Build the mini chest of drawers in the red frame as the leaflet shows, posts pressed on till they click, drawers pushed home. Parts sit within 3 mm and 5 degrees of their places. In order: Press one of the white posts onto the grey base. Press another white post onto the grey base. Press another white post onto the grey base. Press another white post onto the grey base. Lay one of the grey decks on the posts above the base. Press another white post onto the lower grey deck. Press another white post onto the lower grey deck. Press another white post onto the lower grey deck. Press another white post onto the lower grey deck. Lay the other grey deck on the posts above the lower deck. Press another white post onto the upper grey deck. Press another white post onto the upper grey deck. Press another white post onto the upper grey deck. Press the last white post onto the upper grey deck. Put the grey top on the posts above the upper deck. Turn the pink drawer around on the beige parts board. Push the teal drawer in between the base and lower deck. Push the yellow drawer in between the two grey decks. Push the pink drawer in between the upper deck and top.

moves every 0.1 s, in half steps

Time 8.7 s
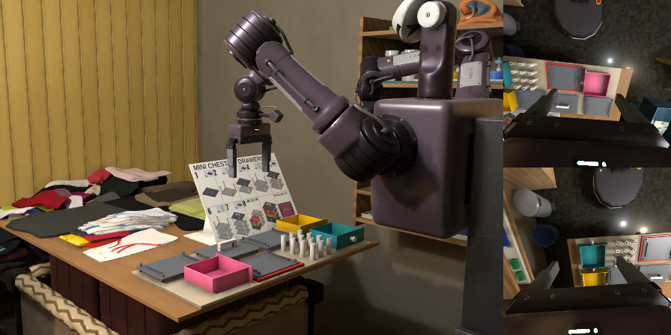C509 R593564662500600500429500429110e655481619 L499562582500600500429500430110e502483506

R501498497 L501500497
B503502500
L500498496 B511505499
B521510499
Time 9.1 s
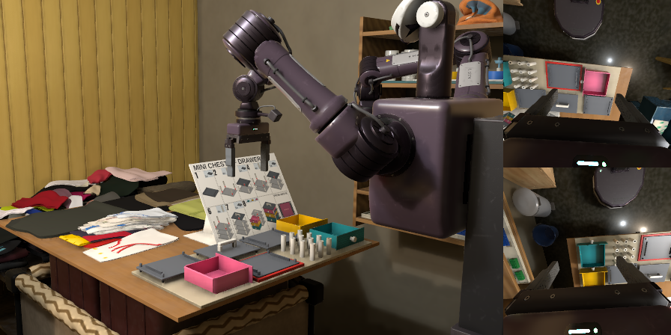C509 R591564663499600500429500430110e653481620 L497562583500600500429500430110e499483507

B530515498
B536519498
B540521498
B541521498
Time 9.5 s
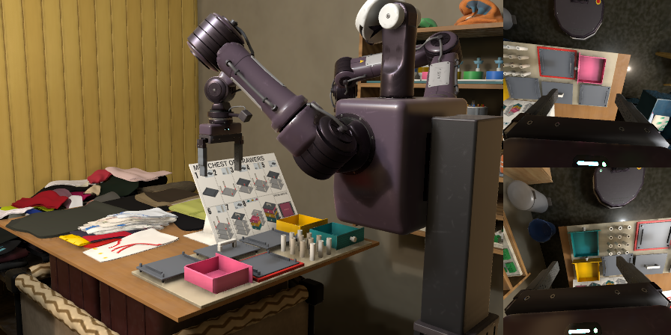C509 R572565669500600500429500430110e637481625 L477563590500600500429500430110e483483513

B539519497
B533517498
B526513498
R506498494 B517509499
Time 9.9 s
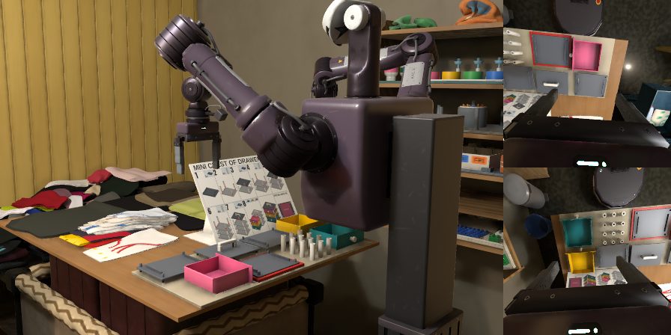C509 R559564674500600500428500430110e623481630 L464562595500600500428500431110e467482519

B507504500
hold
hold
hold
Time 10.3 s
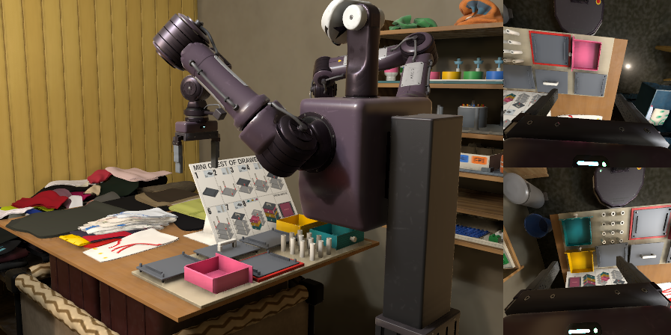C509 R559564674500600500428500430110e621481630 L464562595500600500428500431110e465482519

hold
L494504501
hold
hold
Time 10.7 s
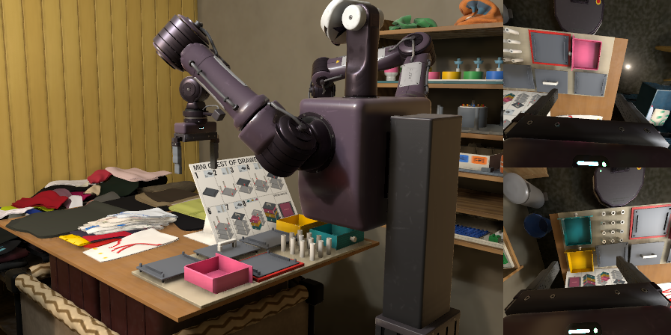C509 R558565675500600500428500430110e620481630 L463563596500600500428500431110e465483520

hold
hold
L494504497500522500460
R499500498500500500460 L485512497500546500460
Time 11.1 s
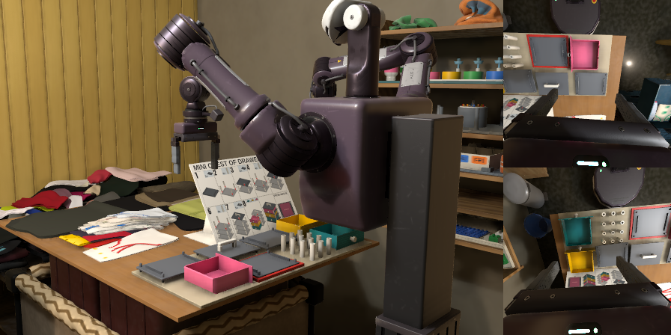C509 R559564674500600500428500430110e620481630 L462563595500600500420500440110e465482520

R496500498500500500460 L476518495500564500460
R498498497500500500460 L472522495500580500460e505496504
L471524494500586500460e506496506
R502496496500500500460 L473526493500588500460e495508507
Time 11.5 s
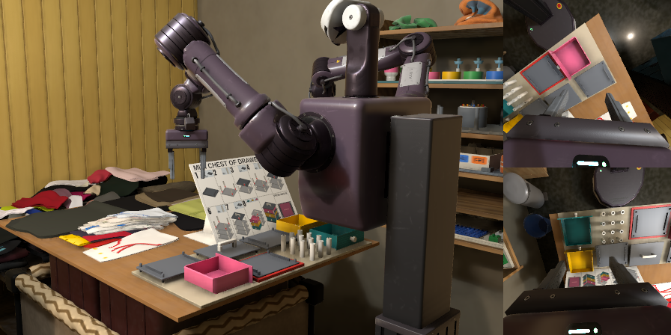C509 R558564674500600500428500430076e620481630 L456568595500600499400500497070e466482520

R502498496500500500460 L474530494502590499460e488516507
R501498497502500499460 L470532496502590499460e484520509
R500498496502500499463 L469532495501590502468e480526509
R500498496500500500500 L471536494501590502500e475532510
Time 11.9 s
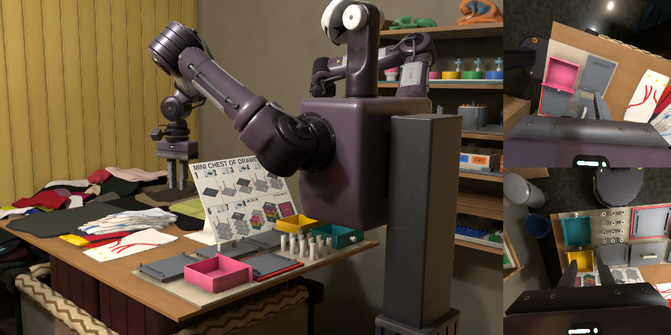C509 R559564674500600500428500430030e620481630 L450576595500600500421500562022e462486521

L472540495500592500500e477534511
L471546494500592500500e477538511
L471556494500590500500e475544512
L467562496501590502500e475548512
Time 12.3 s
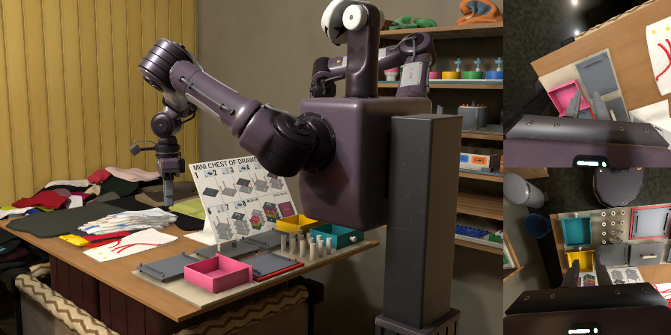C509 R559564674500600500428500430029e620481630 L443587594500600499480501598022e456494523

L467570496501590502500e475552512
L469578495500590500500e476556514
L472582495502590499500e476564514
L474578494502586499500e480562514
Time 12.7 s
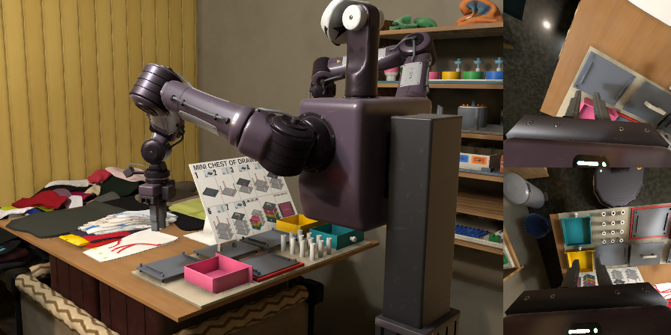C509 R559564674500600500428500430029e620481630 L436605594501600500547500588022e451507525

L479562496501570502500e487548514
L486542496501550502500e493536511
L494520497501526502500e496524509
L498506497e499510505
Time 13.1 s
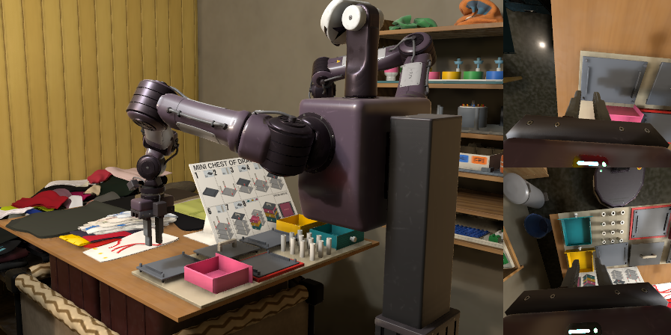C509 R559564674500600500428500430029e620481630 L433613594500600500572500569022e449515526

L501498497
hold
hold
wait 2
R501496495 L501498495
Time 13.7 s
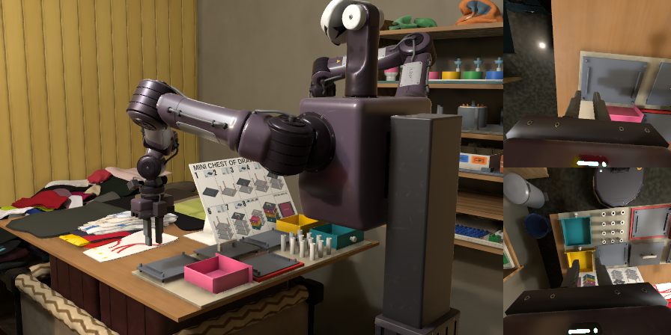C509 R559564674500600500428500430029e620481630 L433613594500600500572500569022e449515526

hold
hold
L501498497
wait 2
R504498500
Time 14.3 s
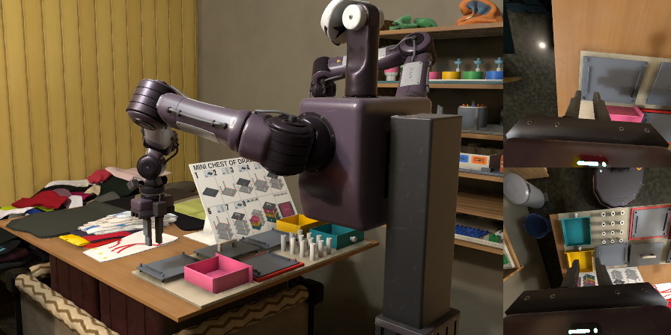C509 R559564674500600500428500430029e620481630 L433613593500600500572500569022e448514525

R510498501501502502500
R518498503
R526498506501504502500
R530498508502504503500
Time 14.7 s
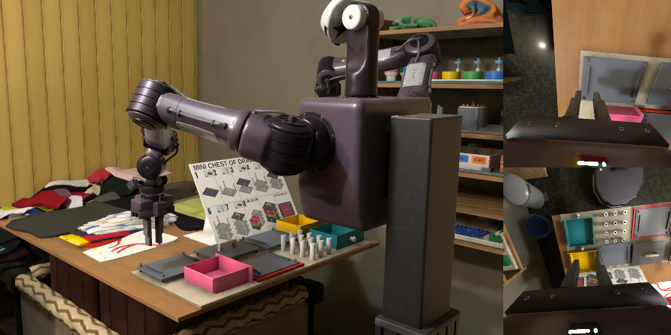C509 R563564676499600500427499432029e624482630 L433613593500600500572500569022e448514525

R537502508501504506500e524506493
R542504508501504506500
R543506507501504506500
R546510503499506505500
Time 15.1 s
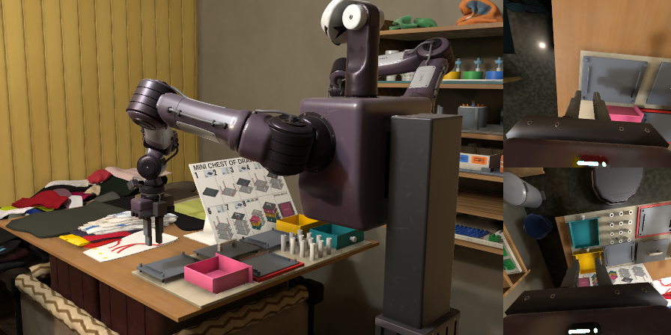C509 R572566678494600501424496435029e632485627 L433613593500600500572500569022e448514525

R547516501498506508500e534520492
R546522499498504508500
R540526493498502508500
R534532487497500511500
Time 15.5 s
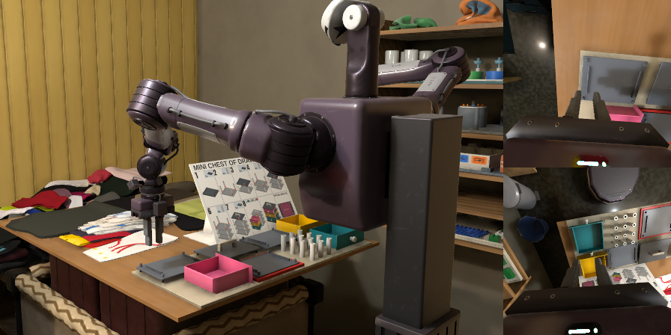C509 R582571678486599499423489437029e643491625 L433613593500600500572500569022e448515526

R527540482495498512500
R519546477493494511500e534550503
R507550473491492512500e532558507
R494552466492490514500e528562509
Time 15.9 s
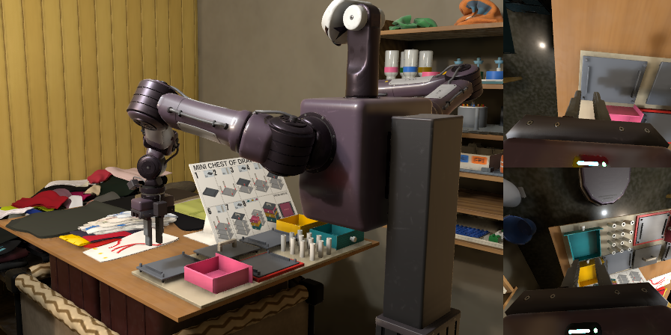C509 R585582673476597492428477434029e652503624 L433613593500600500572500569022e448515526

R481552460495486515500e522564510
R468552454495482515500e513566515
R457550449492478514500e505572525
R448546447494474513500e496570530
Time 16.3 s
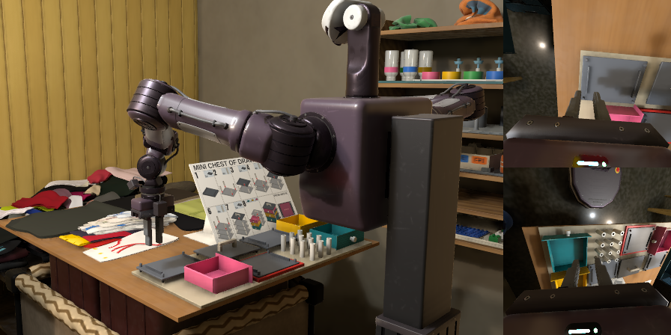C509 R576594663467593483442466426029e656517626 L433613593500600500572500569022e448515526

R439542443496470514500e486564531
R432536438498466513500e480562537
R432528435500464512500e472558539
R432522435503464512500
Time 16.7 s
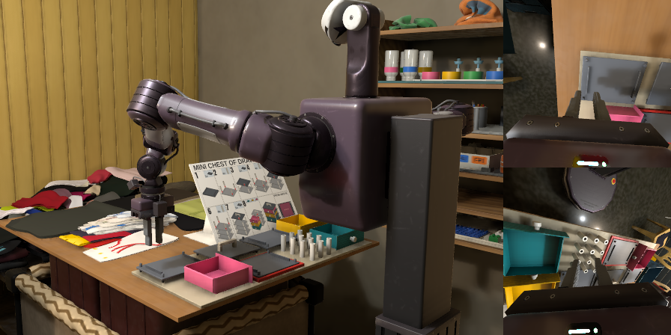C509 R561602650465590473467461414029e652530633 L433613593500600500572500569022e448515526

R434518434504462511500
R440512436507458508500e452538541
R446510439510458506500e448522542
R454506444512458505500e446502538 Le501504506
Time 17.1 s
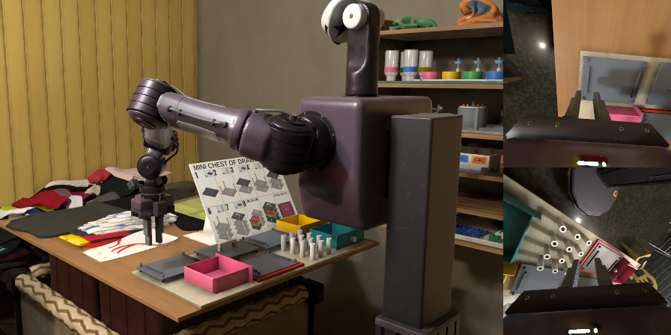C509 R548606637469589467499465406029e643537641 L433613594500600500572500569022e448514526

R464506447513460502500e444494539
R473504453516460500500e445490529
R479504459516460500500e444486528
R486504469518462499500e448476526
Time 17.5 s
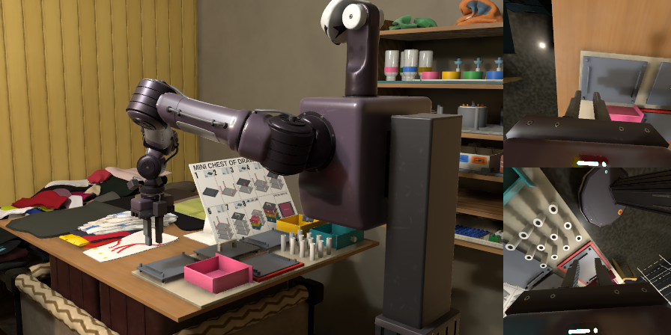C509 R542607627479593470529476407029e631534648 L433613593500600500572500569022e448514526

R495504475520466498500e454470520
R500502484519468496500e457470518
R504502491518470494500e458466515
R507504496519474493500e458462511
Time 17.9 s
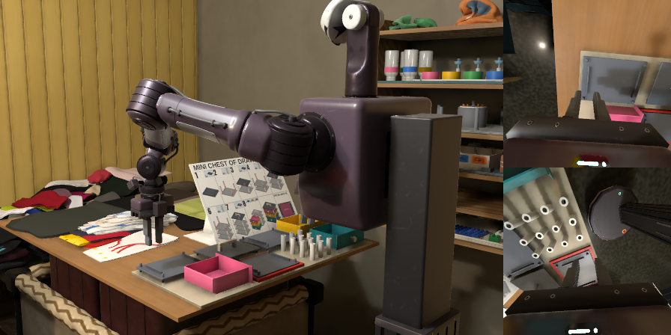C509 R542608625489597480550488414029e622527652 L433613593500600500572500569022e448514525

R510502501519476493500e463464508
R512500505518478494500e470466504
R514500508515482494500e473468502
R513498511515484494500e475472501
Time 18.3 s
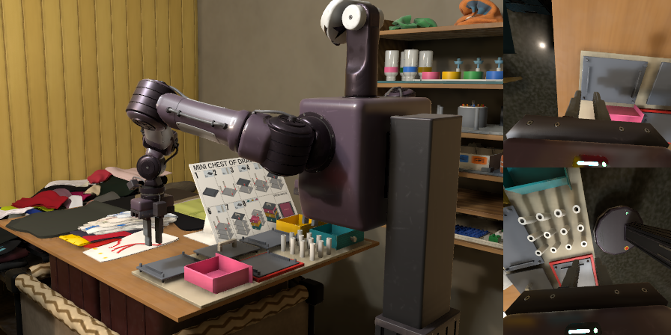C509 R544608627496600492563496422029e616520653 L433613593500600500572500569022e448514525

R512496509513486495500e478474499
R511498507509490495500e483478498
R509498508507492496500e485480497
R507498508508494498500
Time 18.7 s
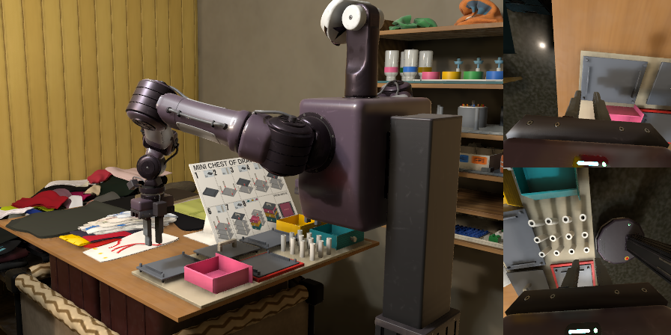C509 R546608629500600498569499427029e613515652 L433613593500600500572500569022e448515525

R504498502
R502498499502498499500
R502498499
hold
hold
